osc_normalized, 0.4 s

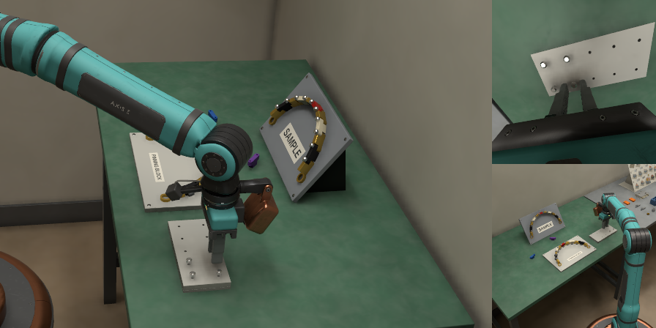R 693 -209 43, 0 0 -100, -28 96 0, 23. Camera 738 -1436 1027, 0 84 -54, 99 6 9

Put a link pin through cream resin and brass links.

[-0.005, -0.001, -0.015, 0.000, 0.000, 0.000, 0.59]
